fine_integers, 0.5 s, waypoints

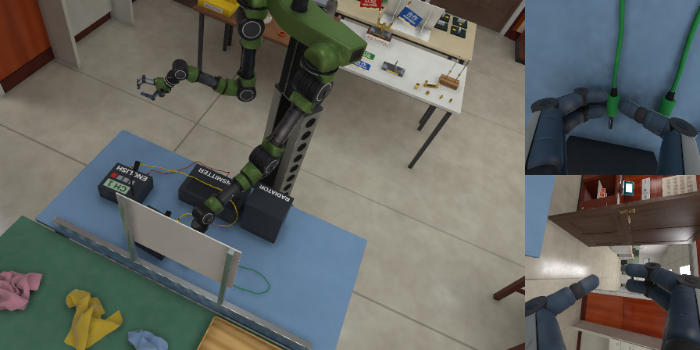R 528 -433 287, 87 -41 -26, 24 -11 96, 32, tips 0 -25 129, 12 24 131, -12 24 131. L 646 326 0, 2 -5 -100, 79 61 -1, 13, tips 0 16 128, 12 -14 131, -12 -14 131. Base. Camera 1063 1009 1631, -45 -43 -78, -81 57 16
52788,-43344,28683,16139,10254,7843,3191,0,-2514,12903,1151,2387,13051,-1152,2387,13072,64600,32617,16,13615,27833,-581,1282,0,1556,12845,1152,-1447,13080,-1151,-1425,13076,0,0,0

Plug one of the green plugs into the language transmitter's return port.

52795,-43377,28664,16115,10278,7861,3195,0,-2544,12892,1152,2319,13036,-1151,2312,13054,64381,32611,1609,13573,27852,-687,0,0,1213,12702,1152,-1053,12931,-1151,-1036,12929,-57,-29,0
